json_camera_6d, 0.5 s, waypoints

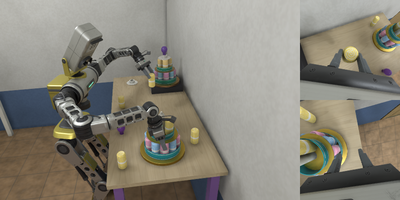R 66 213 1124, 31 82 49, 12 47 -87, 51. L 8 -169 1601, 58 81 7, -52 43 -74, 44. Base. Camera 1707, -5 -87 -48
{"right": {"position": [0.066, 0.213, 1.124], "rotation": [0.944, -0.326, -0.053, 0.115, 0.475, -0.872], "gripper": 0.051}, "left": {"position": [0.008, -0.169, 1.601], "rotation": [0.629, -0.390, -0.673, -0.519, 0.434, -0.737], "gripper": 0.044}, "base": [0.000, 0.000, 0.000]}

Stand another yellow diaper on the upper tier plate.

{"right": {"position": [0.066, 0.214, 1.124], "rotation": [0.944, -0.326, -0.053, 0.115, 0.475, -0.872], "gripper": 0.051}, "left": {"position": [0.041, -0.103, 1.417], "rotation": [0.367, -0.255, -0.895, -0.854, 0.290, -0.432], "gripper": 0.041}, "base": [0.000, 0.000, 0.000]}
